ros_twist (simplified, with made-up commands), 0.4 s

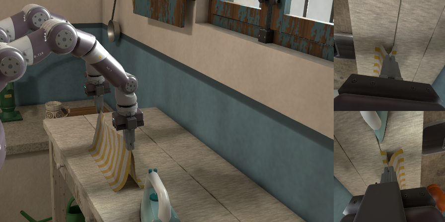R 543 -115 165, 9 1 -100, -99 5 -9, 3. L 555 256 167, 10 2 -99, 99 -5 10, 3. Camera 27 -1421 795, 42 84 -34, 90 -43 5

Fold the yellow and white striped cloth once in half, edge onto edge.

right_twist: {linear: {x: -0.161, y: 0.000, z: 0.111}, angular: {x: -0.02, y: 0.10, z: 0.13}}
right_gripper: {position: 0.006}
left_twist: {linear: {x: -0.181, y: 0.001, z: 0.108}, angular: {x: -0.03, y: 0.10, z: 0.11}}
left_gripper: {position: 0.005}
